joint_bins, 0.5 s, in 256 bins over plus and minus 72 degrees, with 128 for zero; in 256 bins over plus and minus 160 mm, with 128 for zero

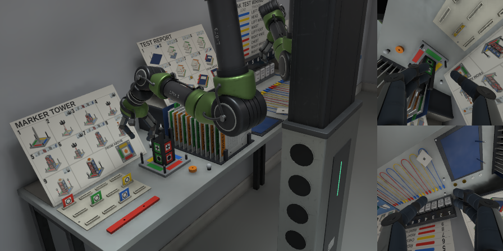R joints 45 -11 128 -29 -84 -114, 329 -517 264, 29 -11 -95, 34 94 0, 50, tips 0 -34 145, 12 33 146, -12 33 146. L joints -7 -19 117 -19 -61 -130, 427 182 157, 14 -21 -97, 83 56 0, 41, tips 0 29 146, 12 -29 147, -12 -29 147. Torso joints 845. Base. Camera -462 914 715, 61 -67 -43, -76 -65 -6

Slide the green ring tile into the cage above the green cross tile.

128 128 128 128 128 128 100 128 128 128 128 128 128 128 128 128 158 137 109 112 120 167 85 128 128 128 128 128 128 128 128 128 128 128 128 128
